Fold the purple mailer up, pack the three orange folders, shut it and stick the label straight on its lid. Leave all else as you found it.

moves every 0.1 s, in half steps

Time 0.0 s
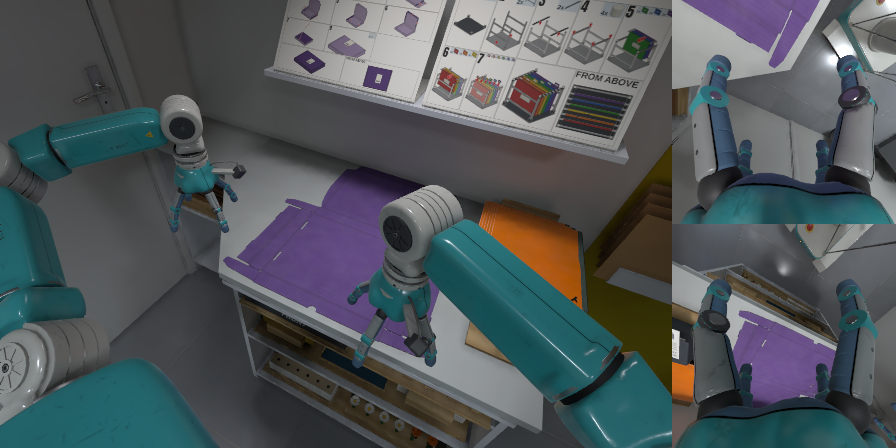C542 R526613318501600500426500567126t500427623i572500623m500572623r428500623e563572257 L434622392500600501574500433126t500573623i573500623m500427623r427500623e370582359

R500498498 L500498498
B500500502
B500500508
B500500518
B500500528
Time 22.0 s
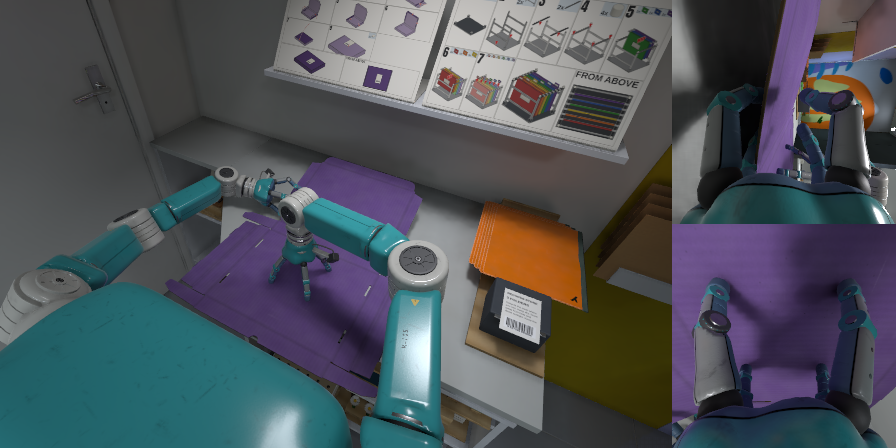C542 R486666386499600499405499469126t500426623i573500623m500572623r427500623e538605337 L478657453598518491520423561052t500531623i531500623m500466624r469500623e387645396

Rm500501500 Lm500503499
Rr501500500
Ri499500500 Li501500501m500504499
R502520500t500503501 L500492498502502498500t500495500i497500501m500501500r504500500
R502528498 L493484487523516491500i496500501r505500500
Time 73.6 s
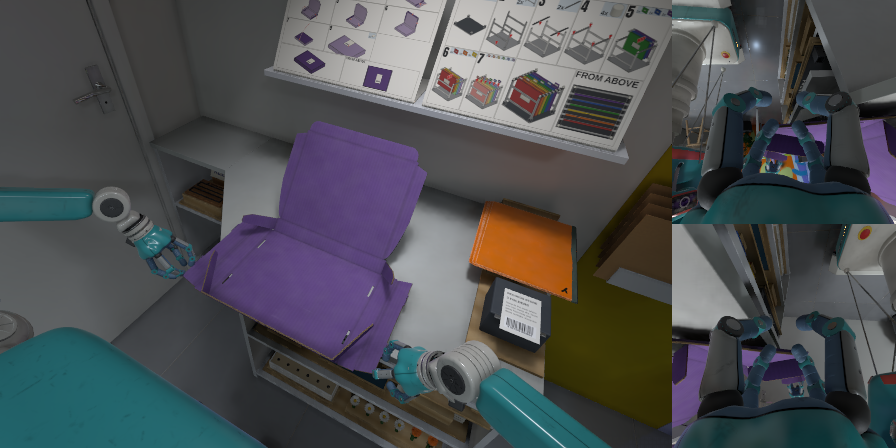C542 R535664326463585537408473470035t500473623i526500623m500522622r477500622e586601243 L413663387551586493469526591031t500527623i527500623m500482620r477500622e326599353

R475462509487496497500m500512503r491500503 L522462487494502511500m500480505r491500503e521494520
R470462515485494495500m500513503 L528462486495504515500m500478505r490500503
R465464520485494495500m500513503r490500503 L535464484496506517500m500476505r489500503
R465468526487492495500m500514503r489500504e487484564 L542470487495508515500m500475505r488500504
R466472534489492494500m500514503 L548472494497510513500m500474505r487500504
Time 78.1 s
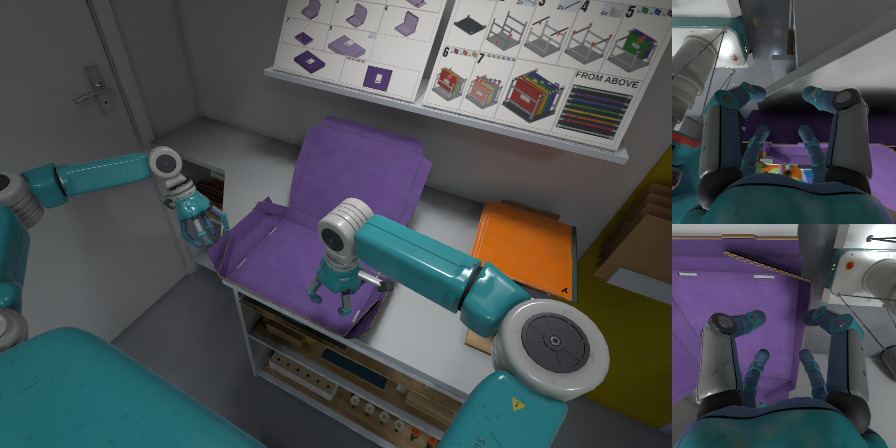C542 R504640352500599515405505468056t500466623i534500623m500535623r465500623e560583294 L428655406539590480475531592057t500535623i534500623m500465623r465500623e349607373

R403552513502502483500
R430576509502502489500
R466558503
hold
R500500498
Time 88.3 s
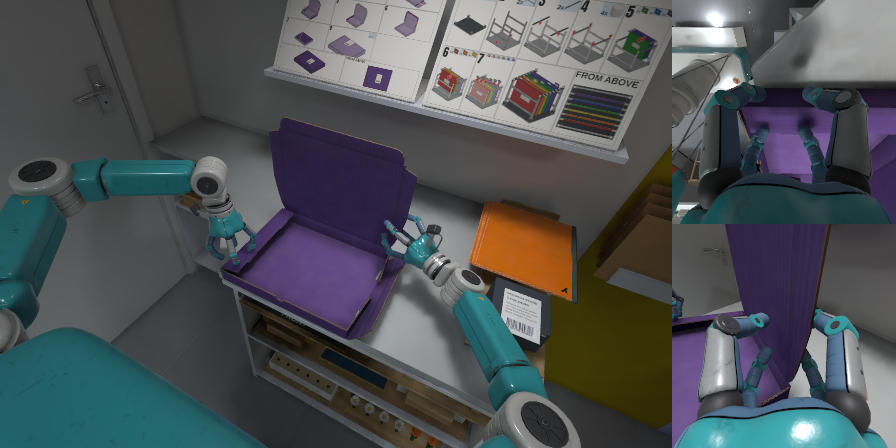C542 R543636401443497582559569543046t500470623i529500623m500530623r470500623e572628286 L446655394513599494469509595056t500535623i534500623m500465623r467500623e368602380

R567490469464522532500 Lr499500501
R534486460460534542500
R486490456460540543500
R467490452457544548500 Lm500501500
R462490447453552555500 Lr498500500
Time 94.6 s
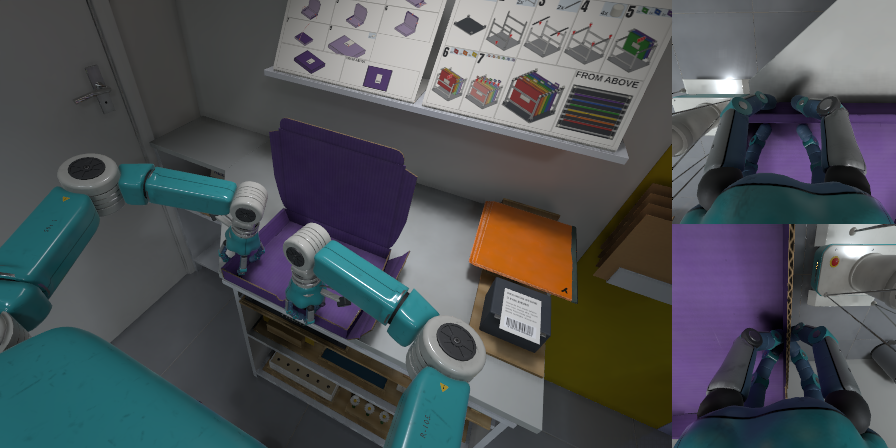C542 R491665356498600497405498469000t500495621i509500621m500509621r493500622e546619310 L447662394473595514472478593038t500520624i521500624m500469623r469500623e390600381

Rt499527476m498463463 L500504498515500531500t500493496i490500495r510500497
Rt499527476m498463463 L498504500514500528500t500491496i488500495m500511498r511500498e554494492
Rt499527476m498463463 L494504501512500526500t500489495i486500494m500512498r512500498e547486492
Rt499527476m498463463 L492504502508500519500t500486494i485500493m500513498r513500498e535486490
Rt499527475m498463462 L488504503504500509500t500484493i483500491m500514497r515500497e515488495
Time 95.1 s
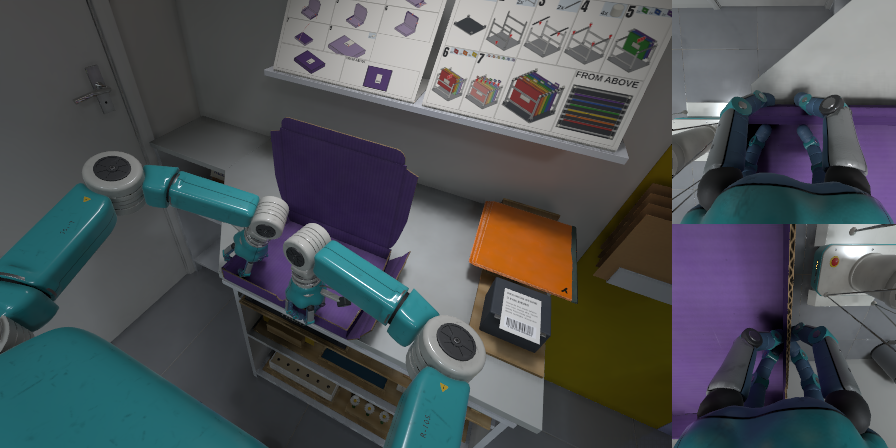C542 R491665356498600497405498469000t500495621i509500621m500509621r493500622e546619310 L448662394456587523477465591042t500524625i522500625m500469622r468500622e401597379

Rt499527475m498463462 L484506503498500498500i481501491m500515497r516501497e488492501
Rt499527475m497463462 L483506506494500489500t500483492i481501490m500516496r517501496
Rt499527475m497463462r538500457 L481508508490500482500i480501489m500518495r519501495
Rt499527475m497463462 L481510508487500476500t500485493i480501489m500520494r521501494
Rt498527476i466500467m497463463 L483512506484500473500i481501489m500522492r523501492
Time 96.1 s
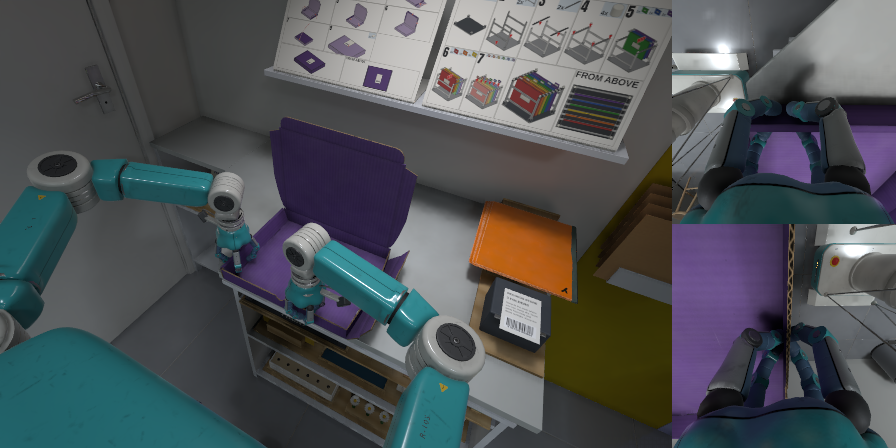C542 R491665356498600498405498469000t500495621i509500621m500509621r493500622e546619310 L446663395498600502469498595027t500513620i513500620m500472622r472500622e376599381

Rt498527476i466499468m497463463 Lt500489493i481500488m500526488r526500488
Rt498527476m497463463 Lt500488493i480500488m500527487r527500487
Rt498527476m497463463 Lt500487492i479500486m500528486r528500486
Rt498527475m497463462 Li478500486m500529485r529500485
Rt498527475i467499468m497463462 Lt500486492i477500485m500530485r530500485
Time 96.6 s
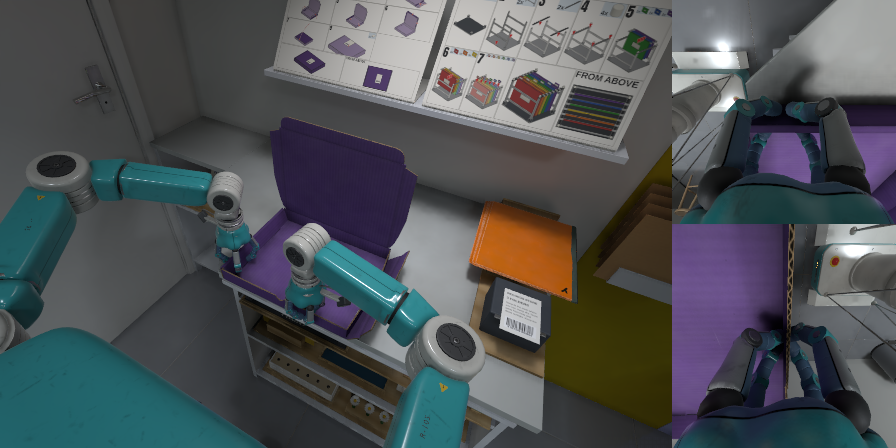C542 R491665356498600498405498469000t500495621i509500621m500509621r493500622e546619310 L446663395498600501469498595026t500512619i512500619m500473622r473500622e376599381

Rt498527476m497463463 Lt500485491i476500484m500531484r531500484
Rt498527476i467499469m496464463 Lt500485490i476500483m500531483r531500483
Rt498527476i467499469m496464463 Lt500485490i475500482m500531482r530500482
Rt498527476i467499469m496463463
Rt498527475i467499469m496463462 Lt500485490i475500481m500527483r527500483
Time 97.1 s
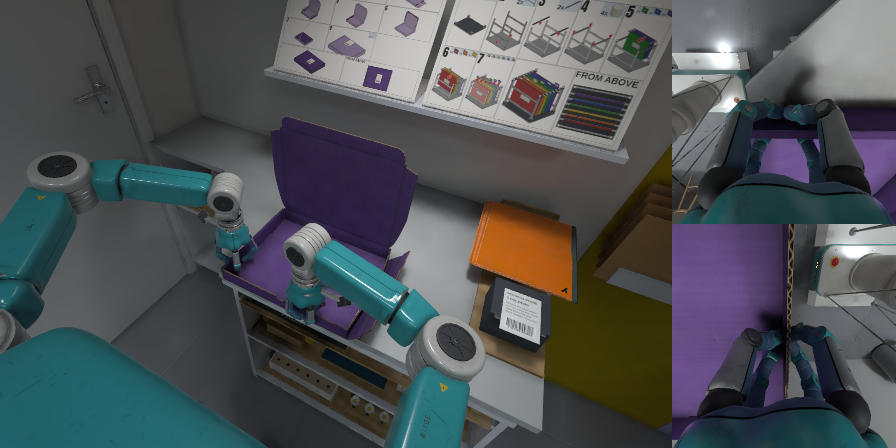C542 R491665356498600497405498469000t500495621i509500621m500509621r493500622e546619310 L445664395498600501469498595012t500508617i509500618m500482619r482500619e376600381

Rt498527475i467499469m496464462
Rt498527475i467499469m496464462 L502506498505500511500t500486490i476500481m500525483r525500484
Rt498527476i467499470m496464463 L509506494511500524500i475500480m500526482r526500483
Rt498525478i470499474m496466467r536499461 L514506491515500531500t500485489i474500478m500527481r527500482
Rt498521483i475499481m495470475r532499470 L512506491517500533500
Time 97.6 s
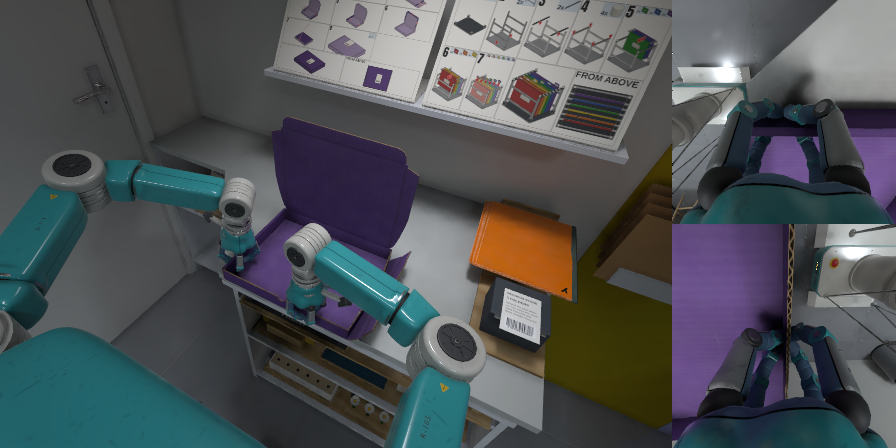C542 R492665356499600497405498469000t500495621i509500621m500509621r493500622e547619310 L446664394483598508470487594013t500509618i509500618m500483619r483500618e384598381

Rt498524480i472499477m495467470r535499465 L510502492517500533500t500482486i472500475m500528480r528500481e571490495
Rt498526477i469499472m496465465r537499459 L509496494516500535500t500481484i471500473r529500480e576490492
Rt498527475i467499470m496463463r538499457 L505492495516500533500t500479482i469500470m500529479r529500479e565492490
Rt498527475i467499470m496463462 L501492496515500530500t500478481i467500468m500530478r530500479
Rt498527475i467499470m496463462 L499496496511502524500
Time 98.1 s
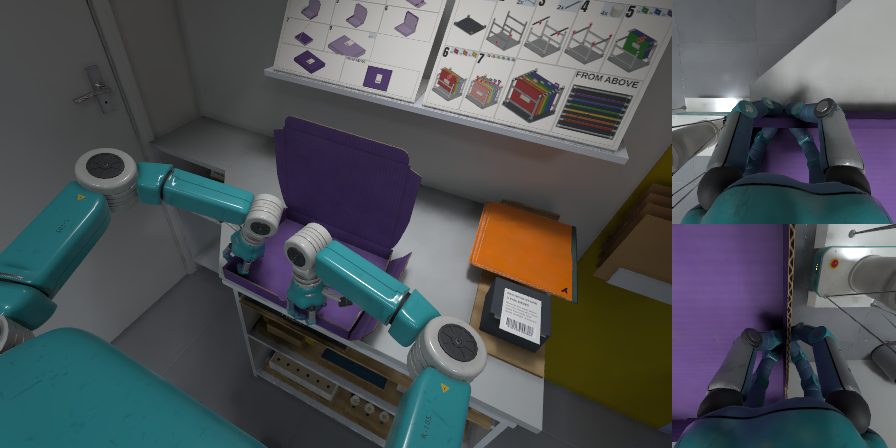C542 R492664356499600497405498469000t500495621i509500621m500509621r493500622e547619310 L447663394458588521475467591016t500512620i511500621m500482618r482500617e400596379

Rt498527475i468499470m496464462 L498496498t500476480i467500466m500529480r530500481
Rt498527475i468499470m496464462 L494500499501502504500
Rt497527475i468499470m496464462 L490502500494502493500
Rt497527475m495464462 L488504503491502486500
R498500500t497527475i468499471m495464463 L486504503487500478500t500476480i467501465m501529481r529501481
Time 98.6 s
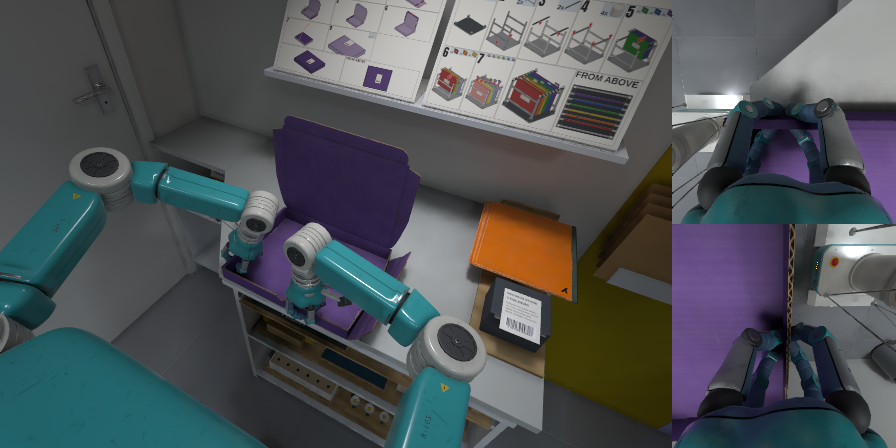C542 R491665356498600498405498469000t500495621i509500621m500509621r493500622e546619310 L446663395465592518474472592015t500511619i510500620m500482618r482500618e394596380

Rt497527475i468499471m495464462r538499456 L488504503486500474500t500479483i469501470m501526484r526501484
Rt497527475i468499471m495464462r538499456 L490504502486500474500t500479482i469501469m501528482r528501482
Rt497527475i468499471m495464462r538499456 L492504502486500472500t500478481i468501468m501530479r529501480
Rt497527475i468499471m495464462r538499456 L492504502486500472500t500479482i469501469m501530479r530501479
Rt497527476i468499472m495464463 L494504501489500480500t500481485i470500472m500531476r531500477
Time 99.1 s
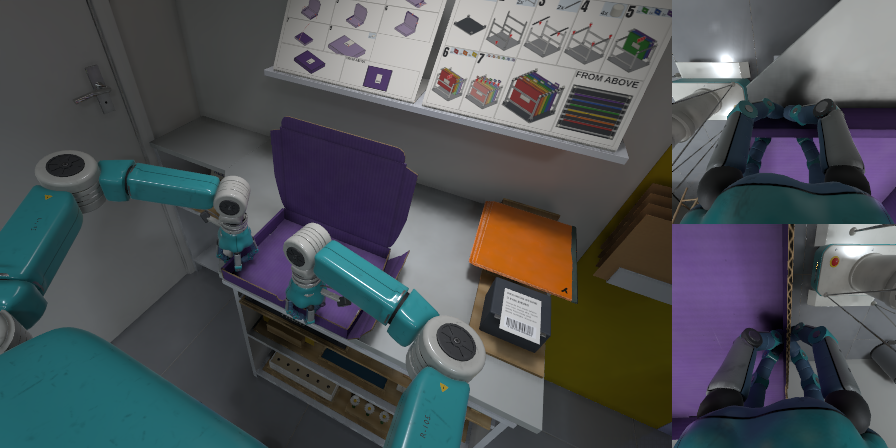C542 R491665356498600497405498469000t500495621i509500621m500509621r493500622e546619310 L445664395493600504469494595012t500508617i509500618m500483619r483500619e378599381

Rt497527476i469499472m495464463
Rt497527475i469499472m495464462r538499456
Rt497527475i469499472m495464462r538499456
Rt497527475i469499472m495464462r538499456
Rt497527475i469499472m495464462r538499456
Rt498526477i470499474m496464463r537499459
R500494498500500500500t499514491i484499490m498480487r522499484 L498504500500498500500t500486489i475500478m500527480r527500481
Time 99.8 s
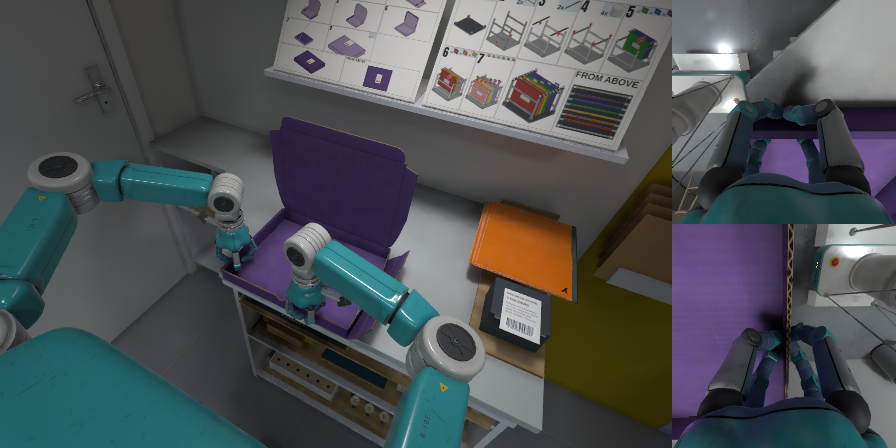C542 R491665356498600497405498469000t500495621i509500621m500509621r493500622e546619310 L445664395497600501469498595011t500508617i509500618m500483619r483500619e376600381

R500492498502500500500t500499500i500500501m500499500r500500501 Lt500503500i494500495m500511495r510500495
R500488500503500497500t500498500i502500500m500502500r498500500 L500502498t500521506i518500504m500490503r489500503
R500488500503500497500t500498500i503500500m500503500r497500500 L500502498500500498500t500526506i526500505m500482504r482500504
R500490500t500498499i503500499m500503499r496500499 L500500498t500526505i529500505m500479504r478500504
Rt500490500i510500500m500509500r489500499 Lt500513502i518500503r486500503
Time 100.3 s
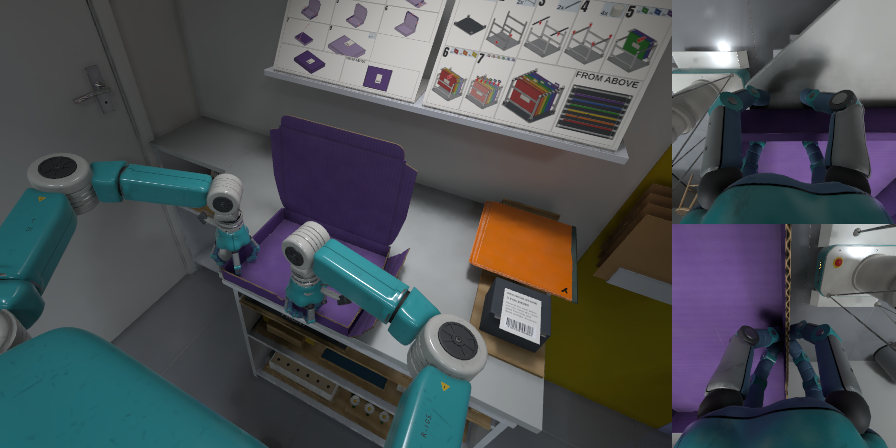C542 R491663357500600500405500468009t500490622i513500621m500513622r490500622e547618310 L445664395499600501469499595053t500534623i532500623m500468623r467500623e375600381

Rt500478500i520500501m500520500r480500500 L502494498500500498500t500504500i507500501m500492501r494500501
Rt500475501i523500502m500523501r477500501 L502494500t500499500i500500501m500499500r500500501
R500484498t500483501i515500501m500516501 L502484500498498498500i498500500r501500500e502488498
R500460498 L502464498m500502500
R500446500 L500450498
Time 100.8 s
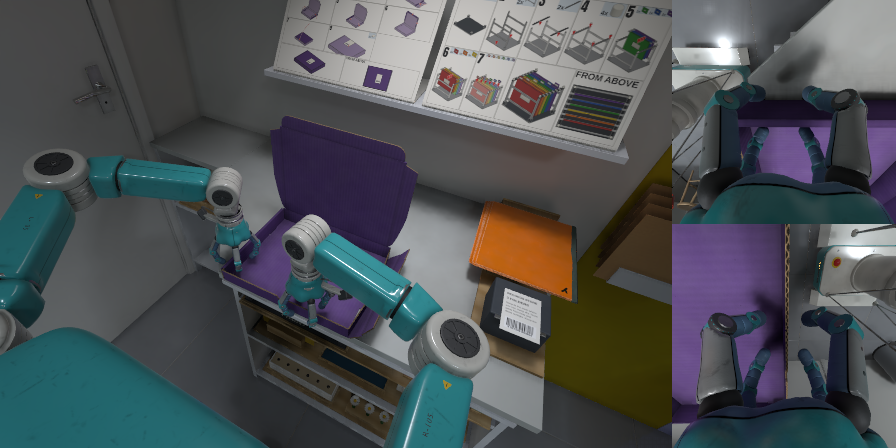C542 R492658357500600500405500468055t500466623i534500623m500534623r466500623e547616310 L446659394500600500468500595057t500535623i535500623m500464623r465500623e375598380

R500444500i501500500 L498450498
R527440492505500503500 L494462520
R568434481512500510500 L486480548
R598436472517500513500e595482430 L488500548
R608446470516500515500e595488418 L493516522
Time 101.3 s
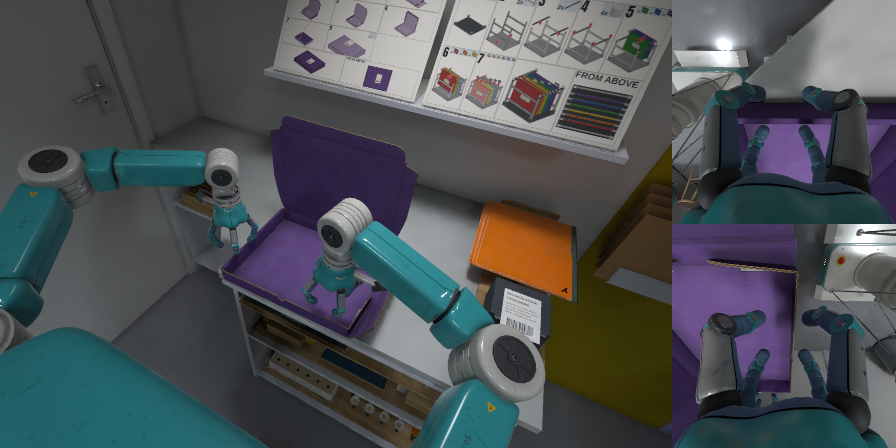C542 R507642353492599509405496468055t500466623i534500623m500534623r465500623e559609302 L444654403500600499468501595056t500535623i535500623m500465623r465500623e375596380

R612468471513500520500 L497520503
R617500472507498523500 L497522497
R620524476505498523500 L498524498
R618534478506500525500 Lr500500501
R588558483506500525500 L496508499
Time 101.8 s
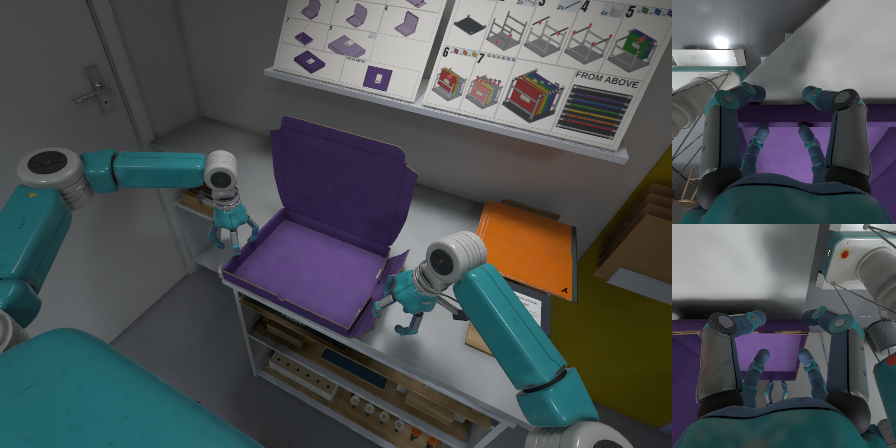C542 R538645346470594516409477467055t500466623i534500623m500534623r465500623e579616276 L444655403502600500468501595056t500535623i535500623m500465622r465500622e374597380

R551592489507500523500 L496486499
R523582495508500517500 L512470473
R507534496 L539464434
L552470411e536476498
Re502494500 L553478406e545474498
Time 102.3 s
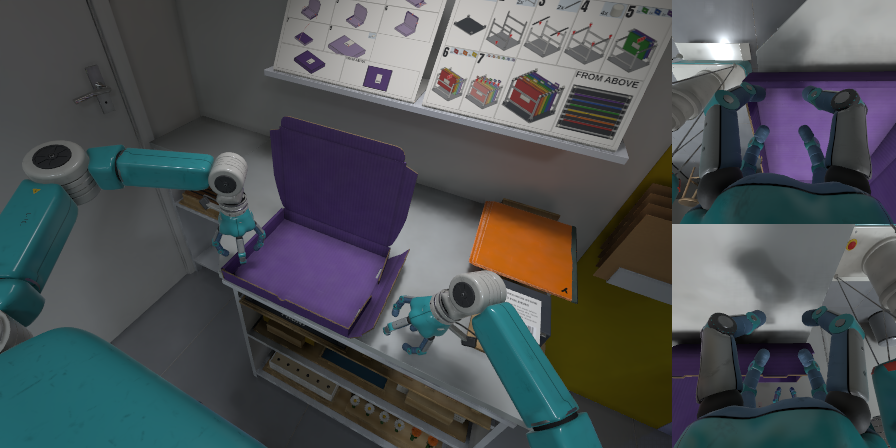C542 R543658346461590520411469465055t500466623i534500623m500534623r465500623e582627267 L452649389500600500468500595056t500535623i535500623m500465623r465500623e379593380

L555492406
L553508404
R498498498 L538512428
L515504468
hold
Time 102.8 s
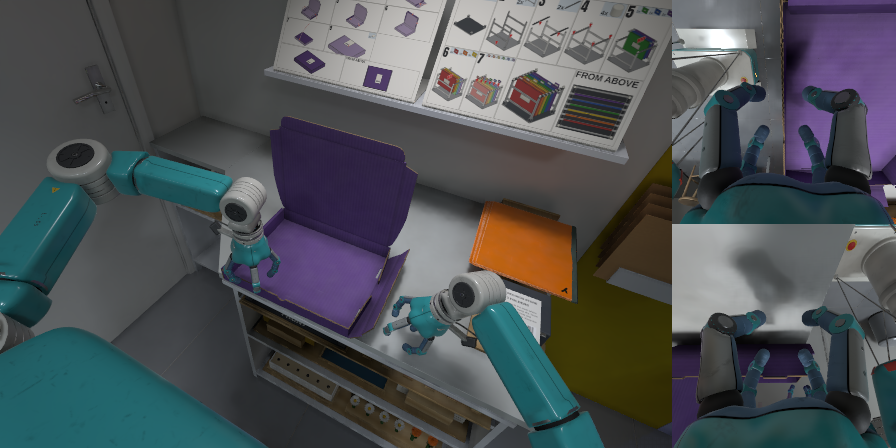C542 R543659345461590520411469465055t500466623i534500623m500534623r465500623e582626266 L462651372500600500468500595056t500535623i535500623m500465623r465500623e390592380

hold
L500502500502500500500t500499500i499500500m500501500r501500500
L499520496t500495500i495500500m500505500r505500500
L497540495502498500500
L497544497t500495500i495500500m500505500r505500500
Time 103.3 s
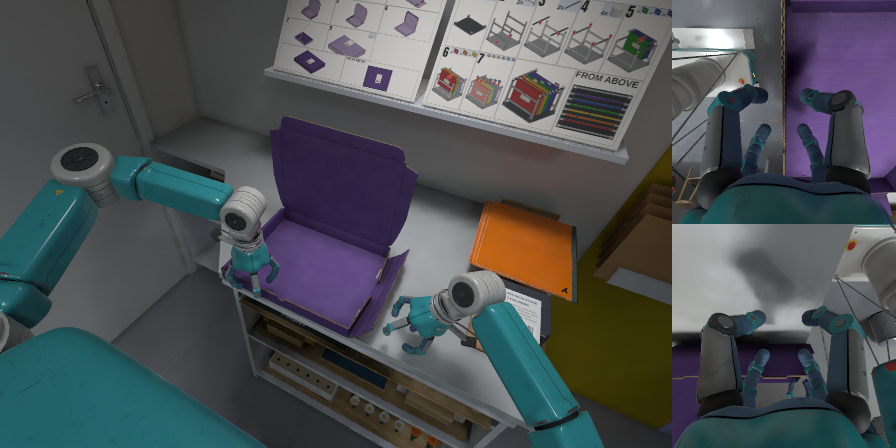C542 R543659345461590520411469465055t500466623i534500623m500534623r465500623e582626266 L462657371500600501467499594048t500530623i531500623m500469623r469500623e390594380

L499538496t500495500i495500500m500505500r505500500
L500522498t500495500i495500500m500505500r505500500
Lt500495500i495500500m500505500r505500500
Lt500495500i494500500m500505500r505500500
Lt500495500i494500500m500505500r505500500
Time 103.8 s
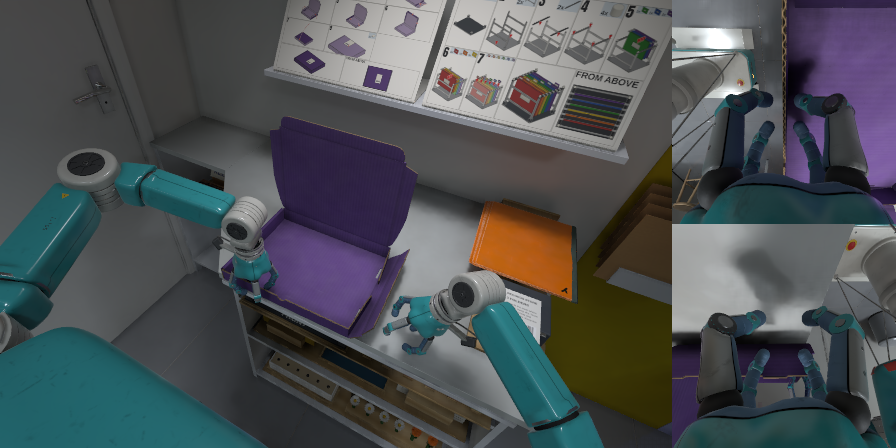C542 R543659345461590520411469465055t500466623i534500623m500534623r465500623e582626266 L462661371500600501467499595034t500523623i524500623m500475623r475500623e391597381

Lt500495500i494500500m500505500r505500500
Lt500495500i494500500m500505500r505500500
Lt500495500i494500500m500505500r505500500
Lt500495500i494500500m500505500r506500500
Lt500495500i494500500m500505500r506500500
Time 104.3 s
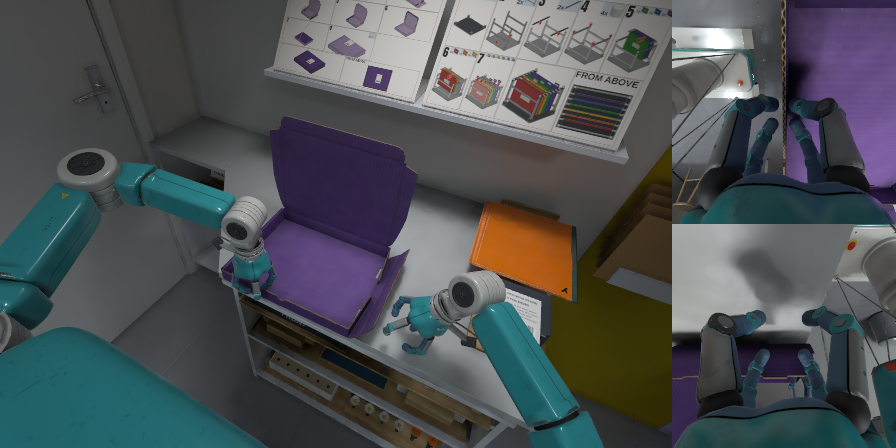C542 R543659345461590520411469465055t500466623i534500623m500534623r465500623e582626266 L462661371500600501467499594020t500516623i516500624m500482623r482500624e391597381

Lt500495500i494500500m500505500r506500500
Lt500495500i494500500m500506500r506500500
R498496500 Lt500495500i494500500m500506500r506500500
R493496504 Lt500495500i493500500m500506500r506500500
R486494509500498500500 Lt500499499i493500499m500506499r506500499
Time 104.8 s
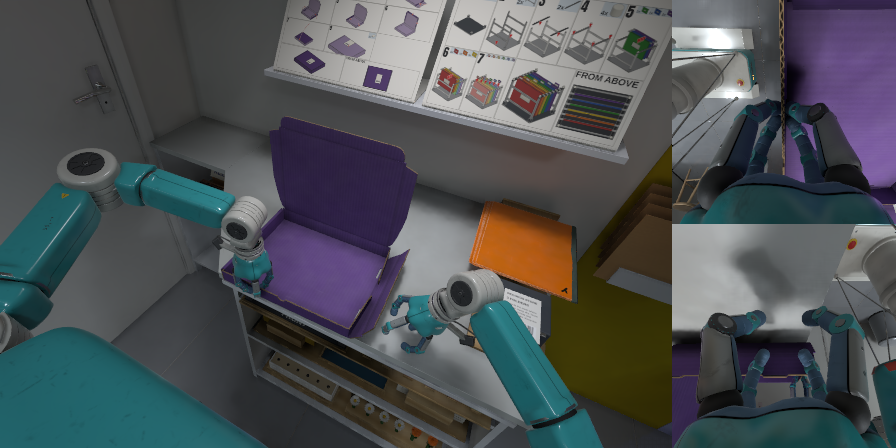C542 R542658346461590520412469465055t500466623i534500623m500534623r465500623e582626267 L462661371500600501467499594007t500510624i509500625m500489624r490500624e391597381

R484494512 L500508498t500500499i499500498m500506499r502500499
R484492512500498500500 L497516497t500492496i488500493m500509495r511500494e500500500
R476484513500498498500 L497512497502500500500t500480487i471500478m500525481r527500480
R470474515497500495500 Lt500470477i460500462m500536464r539500463
R465472516496500493500 L497504497t500469473i458500455m500538458r541500456
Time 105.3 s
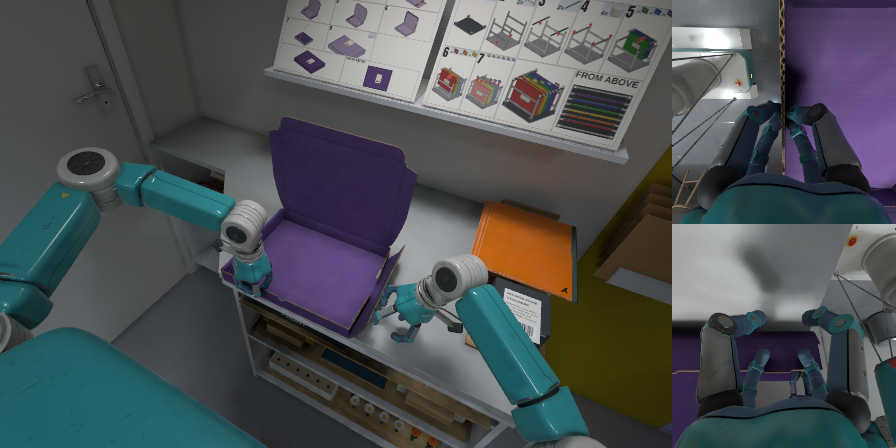C542 R536655350463591518411471465055t500466623i534500623m500534623r465500623e580625274 L462663371501600502467498594000t500507622i507500623m500493622r492500623e391596381

R463474516496500493500 Lm500538460
R463478516496500493500m500501500 L497504497498500500500
R461482519496500491500 Lt500471474
R459490519496500491500
R457494518496500493500r499500500
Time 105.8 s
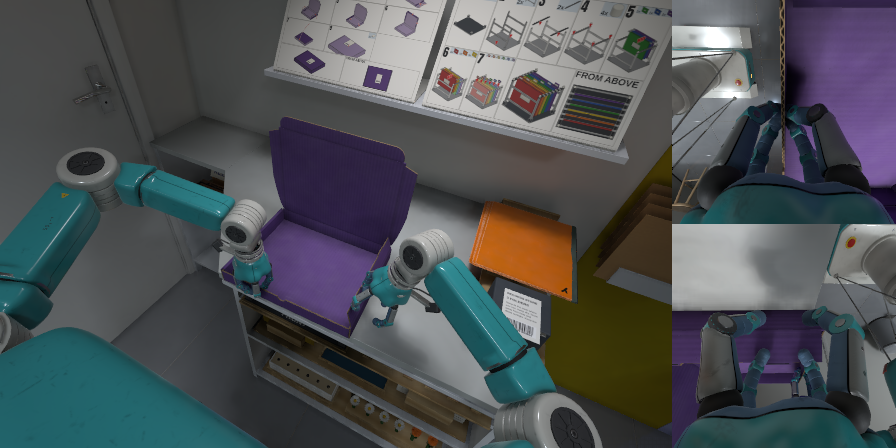C542 R525651355470594514409477466055t500466623i534500623m500534623r467500623e574621285 L462663371501600502467499594000t500507622i506500623m500493622r492500623e390597381

R459502517495500489500
R459512517492500483500r497500500
R470526513490500482500m500504501r496500501
R483534506490498482500m500505502r495500501
R496528499493498485500m500506502r494500502
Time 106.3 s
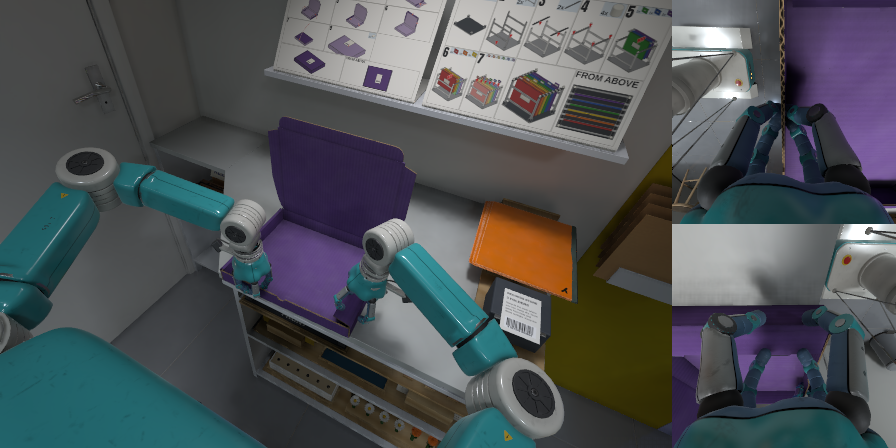C542 R519656358485599507407488466053t500466623i534500623m500532622r468500622e566619295 L461663371501600502467499594000t500507622i506500623m500493622r492500623e390597381

R505516495496500493500m500506502r493500502
Rm500506502
R505506497r495500501
hold
hold
